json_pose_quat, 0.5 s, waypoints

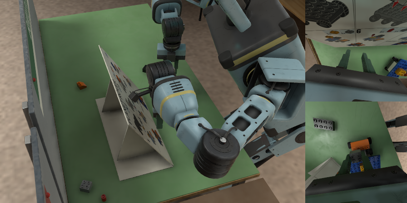R 347 -101 97, 0 -1 -100, -99 11 0, 30. L 418 215 131, 0 -1 -100, -1 -100 1, 36. Base. Camera 495 1019 981, -5 -73 -69, -100 6 1
{"right": {"position": [0.347, -0.101, 0.097], "rotation": [0.003, 0.667, -0.745, 0.000], "gripper": 0.030}, "left": {"position": [0.418, 0.215, 0.131], "rotation": [0.005, 1.000, -0.005, -0.002], "gripper": 0.036}, "base": [0.000, 0.000, 0.000]}

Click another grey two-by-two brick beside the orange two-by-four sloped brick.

{"right": {"position": [0.331, -0.084, 0.085], "rotation": [0.004, 0.668, -0.744, -0.002], "gripper": 0.000}, "left": {"position": [0.418, 0.215, 0.132], "rotation": [0.005, 1.000, -0.005, -0.001]}}
